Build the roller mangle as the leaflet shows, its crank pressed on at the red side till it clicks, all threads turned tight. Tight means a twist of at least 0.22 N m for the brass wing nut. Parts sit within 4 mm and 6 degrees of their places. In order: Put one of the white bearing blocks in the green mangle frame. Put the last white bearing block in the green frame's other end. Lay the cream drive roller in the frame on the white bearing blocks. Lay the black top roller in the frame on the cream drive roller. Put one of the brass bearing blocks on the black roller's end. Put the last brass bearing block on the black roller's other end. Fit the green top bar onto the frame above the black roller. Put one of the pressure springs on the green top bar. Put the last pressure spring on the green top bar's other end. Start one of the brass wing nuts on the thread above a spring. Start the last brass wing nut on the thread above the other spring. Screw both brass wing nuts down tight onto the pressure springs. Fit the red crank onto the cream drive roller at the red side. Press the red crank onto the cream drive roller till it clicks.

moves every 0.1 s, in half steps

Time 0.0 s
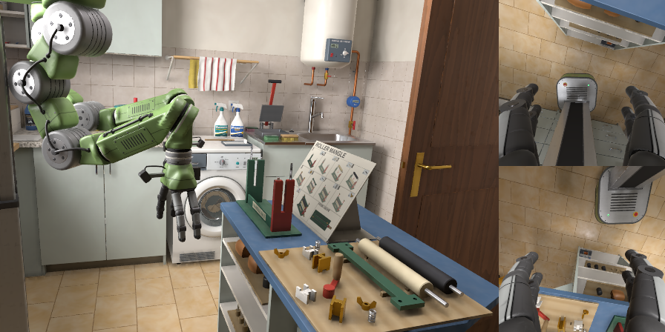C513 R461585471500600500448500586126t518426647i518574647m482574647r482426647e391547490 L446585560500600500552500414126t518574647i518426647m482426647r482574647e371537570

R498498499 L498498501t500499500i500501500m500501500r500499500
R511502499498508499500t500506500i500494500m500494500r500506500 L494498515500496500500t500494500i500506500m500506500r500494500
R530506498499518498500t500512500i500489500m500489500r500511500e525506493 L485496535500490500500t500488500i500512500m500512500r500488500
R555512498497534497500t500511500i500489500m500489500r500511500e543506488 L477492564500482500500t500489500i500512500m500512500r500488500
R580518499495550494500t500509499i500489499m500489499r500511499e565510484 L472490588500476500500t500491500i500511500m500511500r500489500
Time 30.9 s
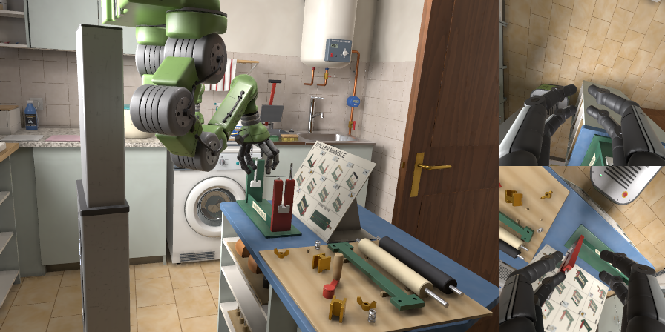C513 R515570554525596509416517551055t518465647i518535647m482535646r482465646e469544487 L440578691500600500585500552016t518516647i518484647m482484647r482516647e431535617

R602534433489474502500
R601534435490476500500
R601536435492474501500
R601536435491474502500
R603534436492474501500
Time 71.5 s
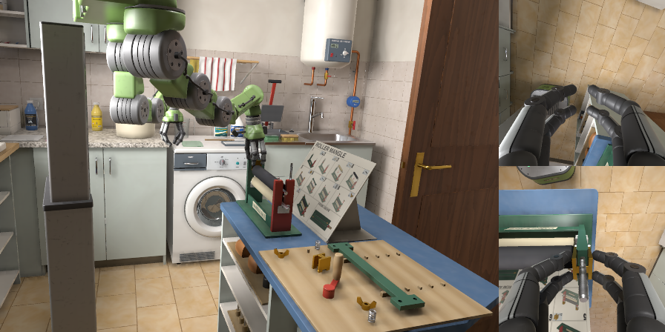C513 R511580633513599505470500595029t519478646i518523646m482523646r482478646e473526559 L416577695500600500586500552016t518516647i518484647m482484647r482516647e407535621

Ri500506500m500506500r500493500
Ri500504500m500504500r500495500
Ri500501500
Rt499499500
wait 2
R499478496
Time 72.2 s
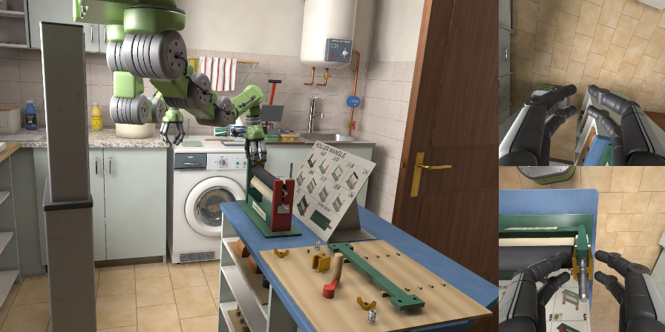C513 R511580633513599504470500595039t518473647i518527646m482527646r482473646e473526559 L416577695500600500586500552016t518516647i518484647m482484647r482516647e407535621

R499456494
R508452491
R521460487
R544470479500498500500
R566484469500496500500
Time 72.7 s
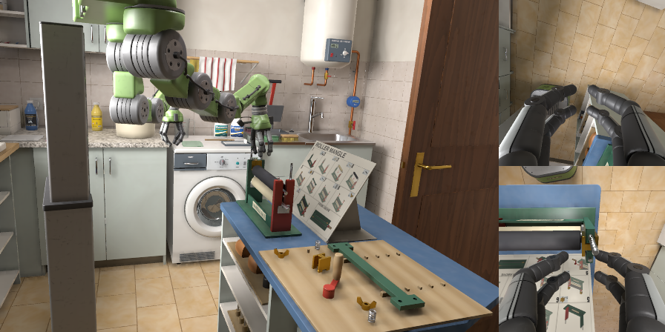C513 R518570630513599505469499595039t518473647i518527646m482527646r482473646e476523559 L416577695500600500586500552016t518516647i518484647m482484647r482516647e407535621

R588490461500496500500
R601492455500496500500
R605492448500496500500
R600494441500494500500
R592498431500494498500
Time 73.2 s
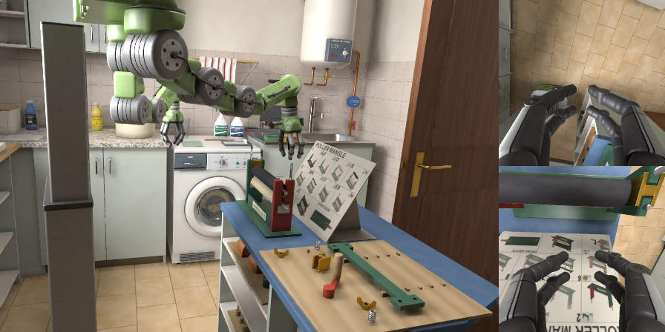C513 R546569617512599505464499593039t518473647i518527646m482527646r482473646e490517553 L416577695500600500586500552016t518516647i518484647m482484647r482516647e407535621

R582504419500494498500
R566510404
R548516393500496500500
R528524387500494500500
R513526384498494500500
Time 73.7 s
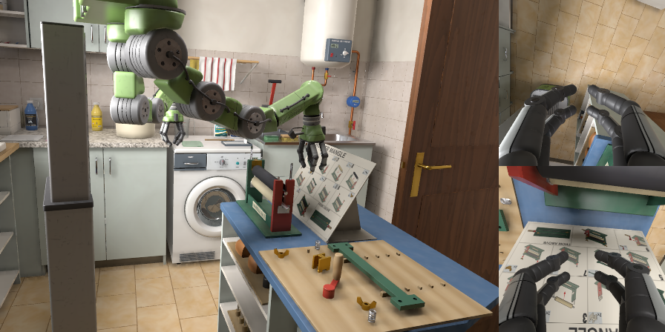C513 R560573590512599506459499591039t518473647i518527646m482527646r482473646e497530538 L416577695500600500586500552016t518516647i518484647m482484647r482516647e407535621

R499528382498496500500
R492528383498496500500
R490530384498496500500
R490530384498496500500
R492532385498496500500
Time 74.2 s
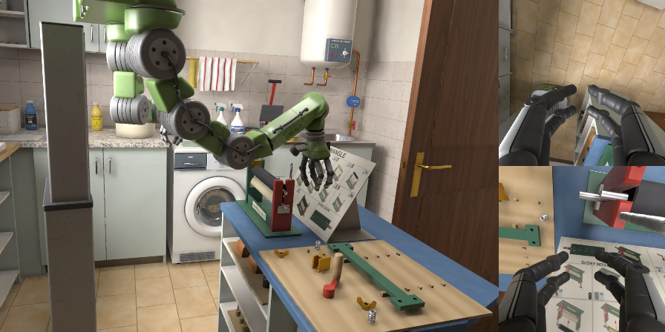C513 R559581558513599507456500590039t518473647i518527646m482527646r482472646e491548519 L416577695500600500586500552016t518516647i518484647m482484647r482516647e407535621

R492532385500494502500
R492530385
R492530385498496500500
R492530385498496500500
R492530385498496500500
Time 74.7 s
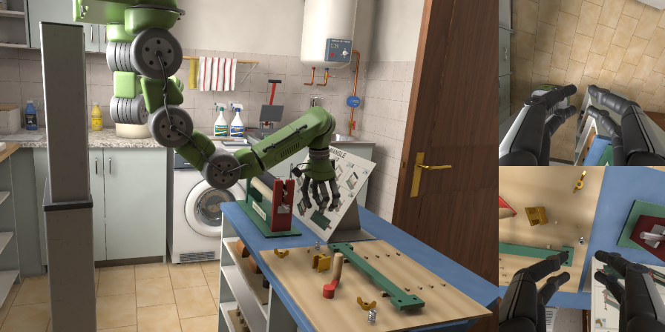C513 R557590527513599508451500587039t518473647i518527646m482527646r482472646e482558502 L416577695500600500586500552016t518516647i518484647m482484647r482516647e407535621

R492530385498496500500
R491530389498496500500
R493530403498496500500
R494530422500496502500
R496534444
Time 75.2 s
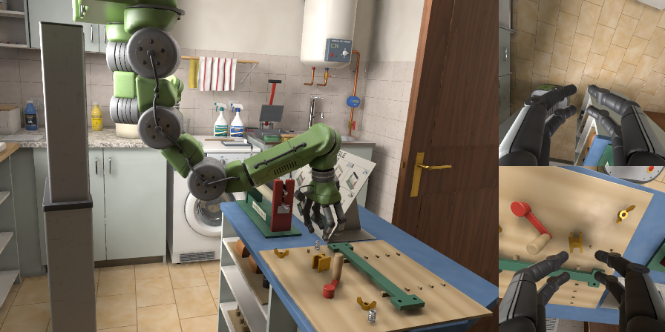C513 R555598501512599508448499585039t518473647i518527646m482527646r482472646e476562492 L416577695500600500586500552016t518516647i518484647m482484647r482516647e407535621

R498538467498500500500
R499532486
R499524496
R498514500
hold
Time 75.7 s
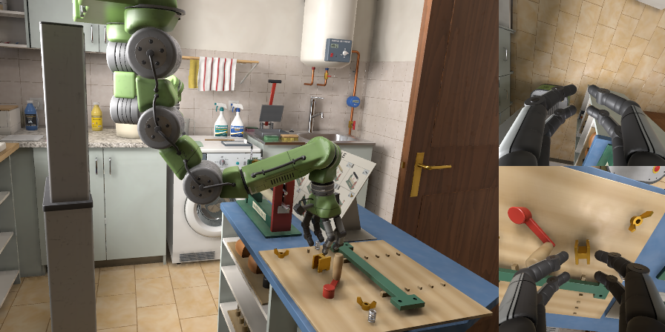C513 R555605499512599507448500585039t518473647i518527646m482527646r482472646e474564490 L416577695500600500586500552016t518516647i518484647m482484647r482516647e407535621

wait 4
R500500500
hold
hold
hold
R498514500502498500500
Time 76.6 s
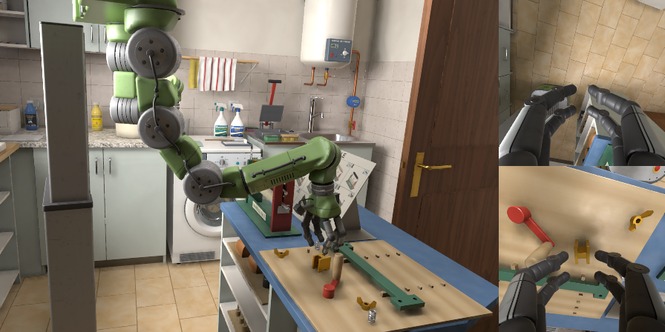C513 R556605499512599507448501585039t518473647i518527646m482527646r482472646e474564491 L416577695500600500586500552016t518516647i518484647m482484647r482516647e407535621

R500530502
R500536500
R500534500t500503500i500498500m500498500r500502500
R498528498t500508500i500492500m500492500r500508500
R498520498t500502500i500497500m500497500r500503500
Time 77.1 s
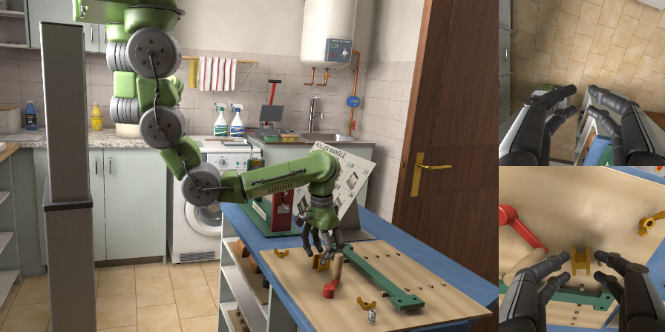C513 R556614499512599508447500585034t518476647i518525646m482525646r482474646e472566490 L416577695500600500586500552016t518516647i518484647m482484647r482516647e407535621

R498510498t500511496i500484495m500484495r500517495
Rt500520492i500472488m500472488r500529488
Rt500528487i500462480m500462480r500538480
hold
Ri500464481m500464481
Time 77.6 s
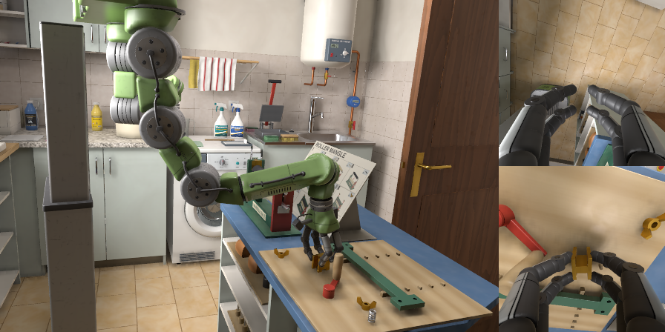C513 R556616499512599508447500585023t518481645i518519645m482519645r482481645e472566490 L416577695500600500586500552016t518516647i518484647m482484647r482516647e407535621

hold
R498494498
R498476500
R498454502
R496436511500502500500
R489424527500504500500
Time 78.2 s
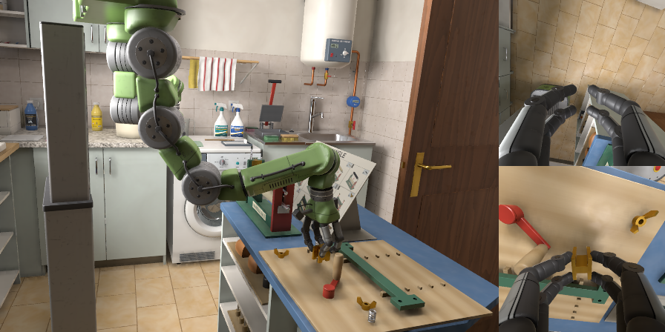C513 R555607500512599508448500585023t518481645i518519645m482519645r482481645e473565491 L416577695500600500586500552016t518516647i518484647m482484647r482516647e407535621

R479422549500506500500
R471424570500508502500
R469422582500510502500
R468420586502510502500
R466420585502510502500
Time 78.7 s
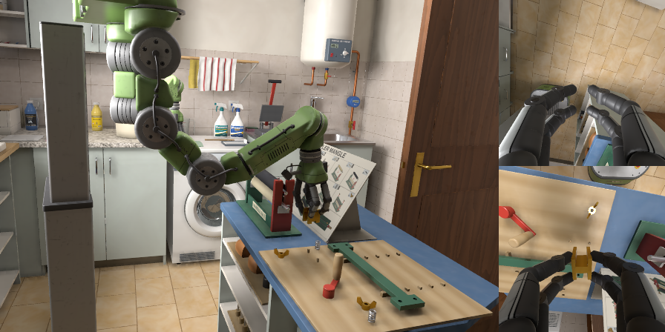C513 R548586519513599506455500589023t518481645i518519645m482519645r482481645e474559497 L416577695500600500586500552016t518516647i518484647m482484647r482516647e407535621

R466420585502510500500
R466420585502510500500
R465420583500510502500
R467420583500510502500
R469420582502508500500
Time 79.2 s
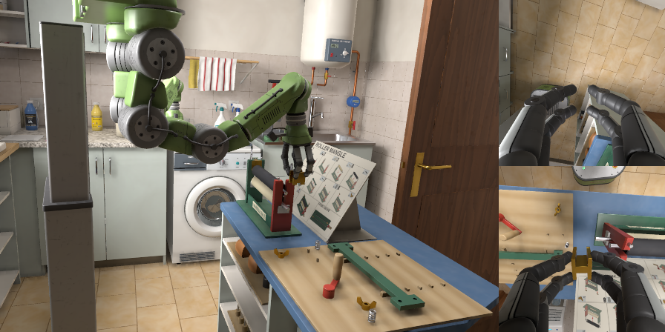C513 R539565543512599504464500593023t518481645i518519645m482519645r482481645e473540506 L416577695500600500586500552016t518516647i518484647m482484647r482516647e407535621

R471426572502508500500
R475440563502508500500
R479462551502506500500
R483486538502504500500
R490516523
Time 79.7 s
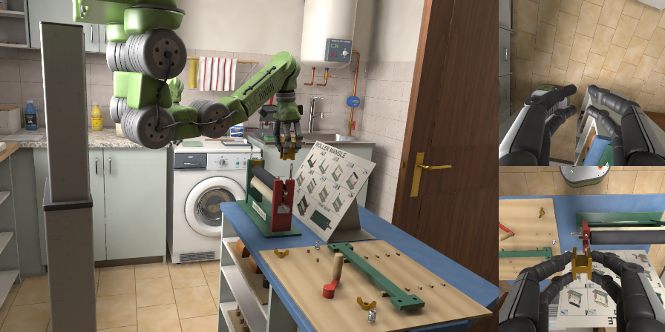C513 R533553560512599504470500595023t518481645i518519645m482519645r482481645e473527514 L416577695500600500586500552016t518516647i518484647m482484647r482516647e407535621

R494540511e495528503
R496550501e489528496
R498546498
R498534498500502498500
R498522498
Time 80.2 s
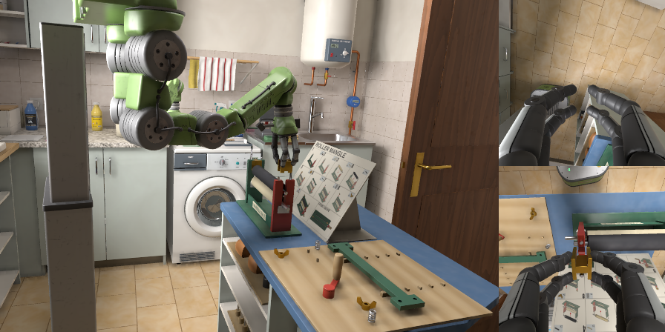C513 R532564562513599504471500596023t518481645i518519645m482519645r482481645e471535513 L416577695500600500586500552016t518516647i518484647m482484647r482516647e407535621

hold
hold
R499498496
hold
hold
hold
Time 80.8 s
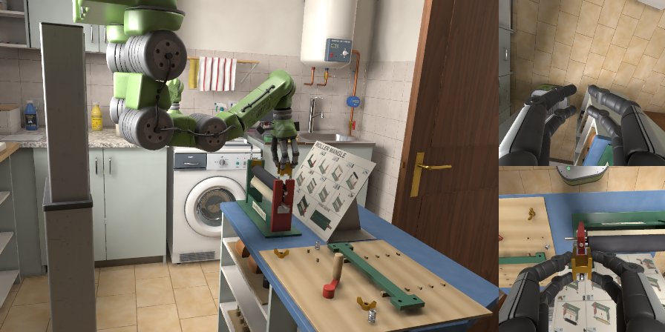C513 R532566562513599504471500596023t518481645i518519645m482519645r482481645e471536513 L416577695500600500586500552016t518516647i518484647m482484647r482516647e407535621

R500508498500498502500
R501518496
R501520496
R498520498
R498522498
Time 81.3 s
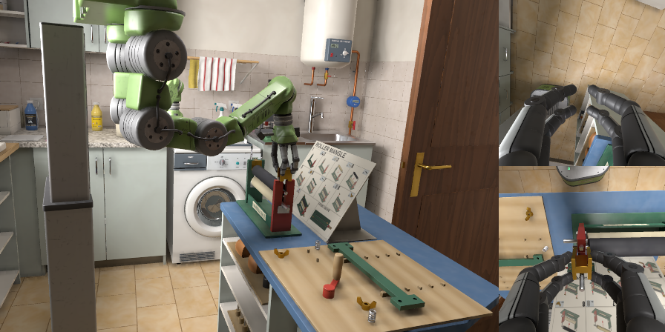C513 R533571562512599504470500595023t518481645i518519645m482519645r482481645e471539513 L416577695500600500586500552016t518516647i518484647m482484647r482516647e407535621

R498528498e496510497
R499532496
R499532496500500500500
R498528498
R498520498t500520492i500472488m500472488r500528488
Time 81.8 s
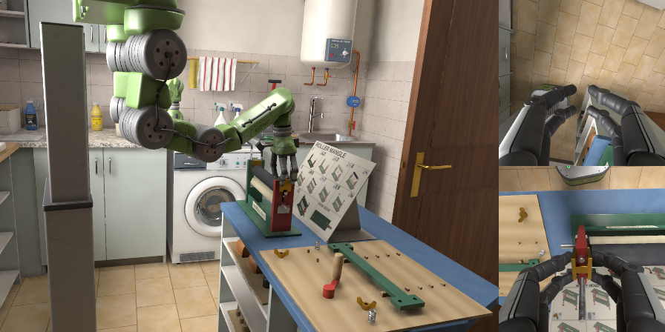C513 R533580562512599504470500595023t518481645i518519645m482519645r482481645e470543512 L416577695500600500586500552016t518516647i518484647m482484647r482516647e407535621

R498510498t500507498i500490497m500490497r500510497
Rt500499500i500501500m500501500r500499500
Rt500499500r500499500
Rt500498500i500501500m500501500r500499500
Rt500498500i500502500m500502500r500499500
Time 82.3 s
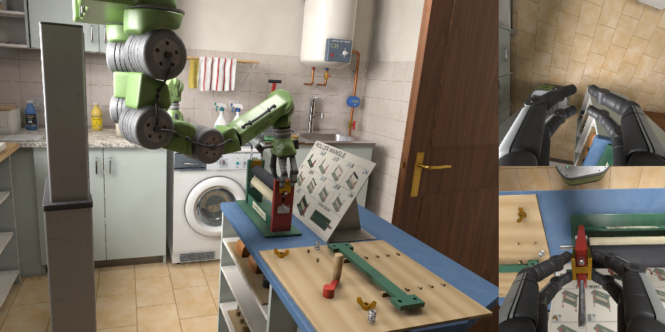C513 R533581562512599504470500595028t518478646i518522645m482522645r482478646e470544512 L416577695500600500586500552016t518516647i518484647m482484647r482516647e407535621

Rt500497500i500503500m500503500r500497500
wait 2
Rt500498500i500502500m500502500r500498500
Ri500502501m500502501r500498501
Rt500498501i500502501m500503501r500498501
Ri500502501
Rr500499500
hold
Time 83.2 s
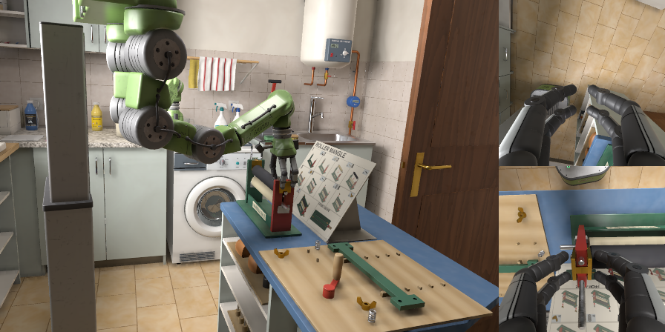C513 R533581562512599504470500595038t518473647i518527646m482527646r482473647e470544512 L416577695500600500586500552016t518516647i518484647m482484647r482516647e407535621

R498496498
R498478498i500501500
R499460496t500497500i500503500m500502500r500498500
R494454487500498500500
R488458476498492500500i500502500r500498500
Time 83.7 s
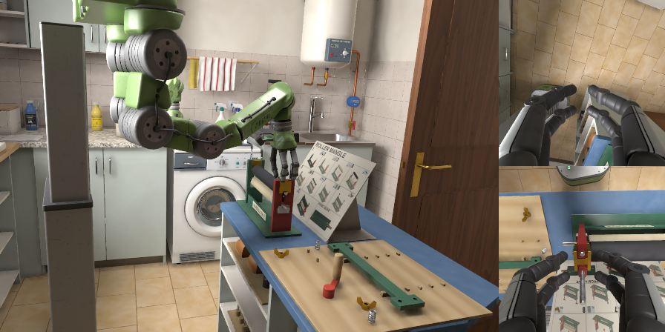C513 R532574561512599504470500595042t518471647i518529647m482528646r482472647e470540512 L416577695500600500586500552016t518516647i518484647m482484647r482516647e407535621

R479472456498484502500
R471482434496476501500
R463488412495468503500
R457490397495462503500e445496443
R466494392493456503500e450502448
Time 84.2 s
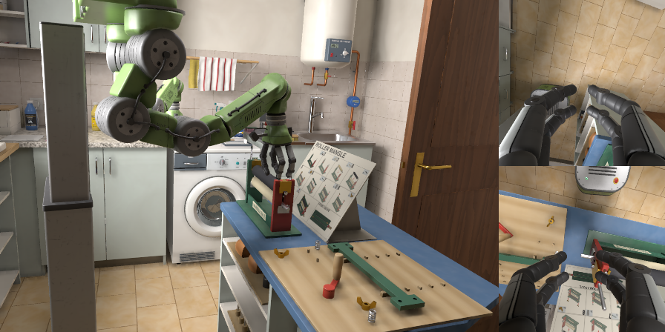C513 R524568542510599504447502585044t518470647i518529647m482529646r482471647e459538500 L416577695500600500586500552016t518516647i518484647m482484647r482516647e407535621

R481498393493454503500e460502460
R501506401493452503500e478502474
R524514409493452505500e499502486
R549520419493452505500e525502496
R570526429493452503500
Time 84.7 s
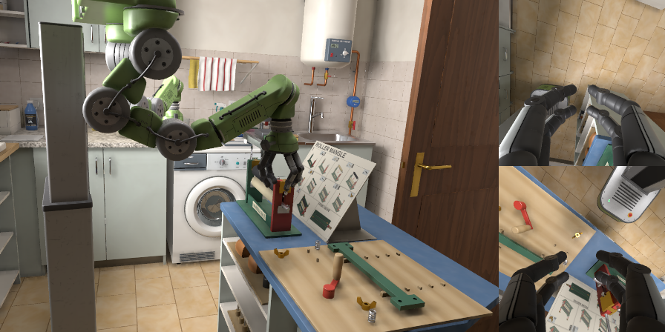C513 R527570517506600503415504552044t518470647i518529647m482529646r482471647e456538493 L416577695500600500586500552016t518516647i518484647m482484647r482516647e407535621

R586532440496454501500
R599534449496458501500
R603536456496460501500
R605536460498460500500
R605534460498460498500
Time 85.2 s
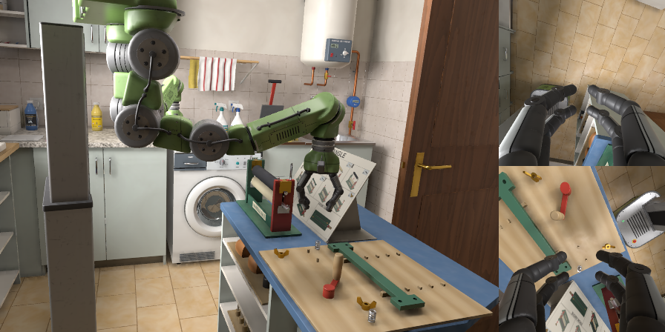C513 R553580504501600502401501514044t518470647i518529647m482529646r482471647e478537493 L416577695500600500586500552016t518516647i518484647m482484647r482516647e407535621

R603534459498460500500
R602534461498460500500
R598534465498462498500
R583540468500468498500
R565546477500476498500
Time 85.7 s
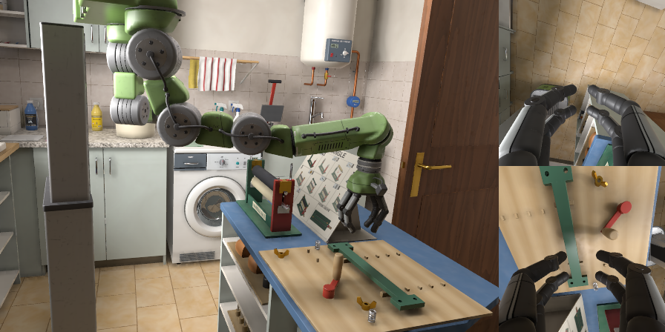C513 R580591494498600501402498478044t518470647i518529647m482529646r482471647e503531491 L416577695500600500586500552016t518516647i518484647m482484647r482516647e407535621

R544552483499484496500
R526556490499490496500
R513556496501494496500
R504550499
R500540500
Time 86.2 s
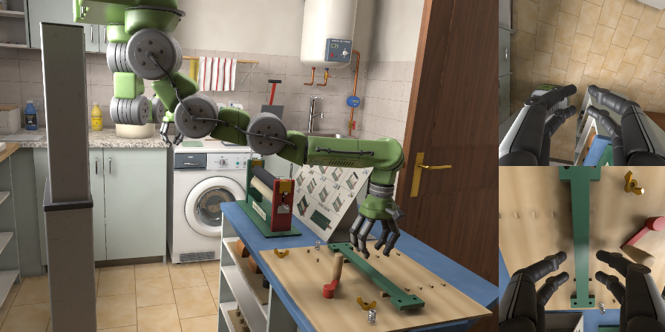C513 R587605491499600500405499469044t518470647i518529647m482529646r482471647e511531490 L416577695500600500586500552016t518516647i518484647m482484647r482516647e407535621

R500526500
R498514500
hold
R498498500500500500500
hold
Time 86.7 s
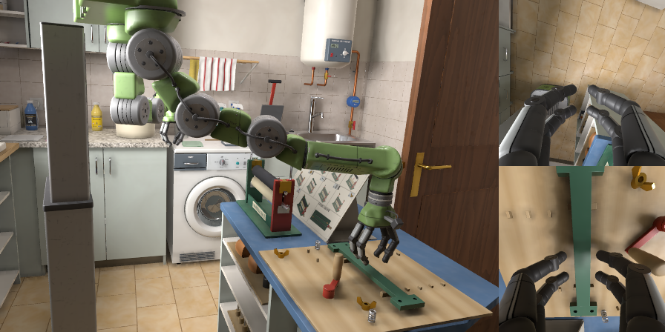C513 R587609491499600500405500469044t518470647i518529647m482529646r482471647e511532490 L416577695500600500586500552016t518516647i518484647m482484647r482516647e407535621

hold
hold
R496512497
R497528495
R496532497
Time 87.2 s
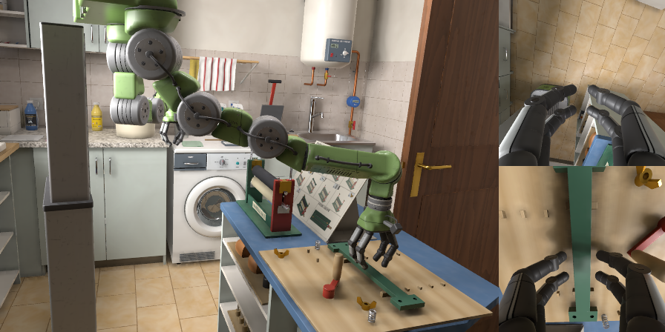C513 R587613491499600500405499469044t518470647i518529647m482529646r482471647e512533490 L416577695500600500586500552016t518516647i518484647m482484647r482516647e407535621

R498530498498502498500t500503500i500497500m500498500r500503500
R498524498t500509500i500492500m500492500r500508500
R496518499t500504500i500498500m500498500r500502500
R498508500t500512496i500482495m500482495r500518495
R498502500t500503500i500498500m500499500r500502500
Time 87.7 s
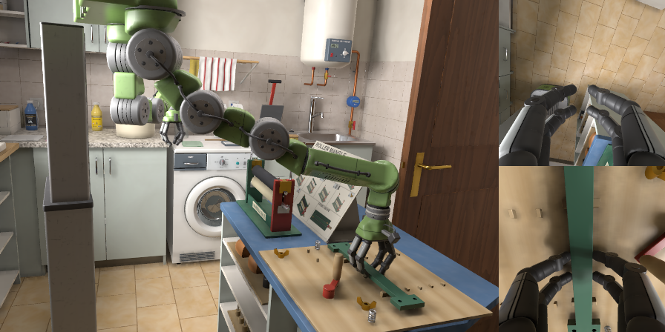C513 R587619491500600499405500470028t518478646i518522646m482522646r482478646e512534490 L416577695500600500586500552016t518516647i518484647m482484647r482516647e407535621

Rt500500501m500501501
Rt500516494i500477491m500477491r500523491
Rt500532483i500456474m500456474r500544474
Rt501541473i500446458m500446458r500554458
R498494498i500447460m500447460r500553460
R498474498t500539475
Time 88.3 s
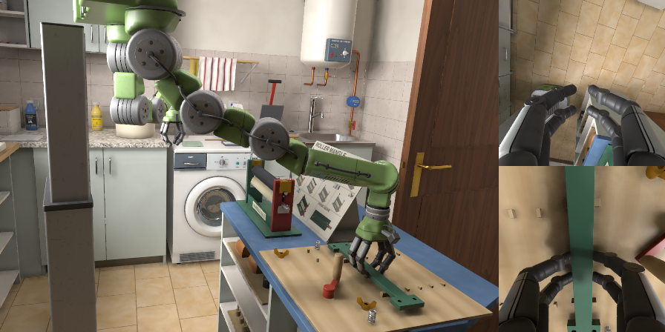C513 R587619491500600499405500470025t519481645i518521645m482521645r482480645e512534490 L416577695500600500586500552016t518516647i518484647m482484647r482516647e407535621

R498450500r500551461
R495428505i500447460
R489414514
R485412530
R477420549
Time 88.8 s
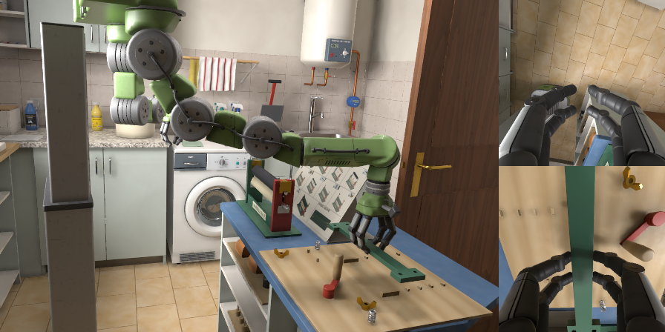C513 R585601494501600500405501470025t518481645i518521645m482521645r482480645e507533492 L416577695500600500586500552016t518516647i518484647m482484647r482516647e407535621

R468434567
R463442581
R460448588
R459450590
R458452590
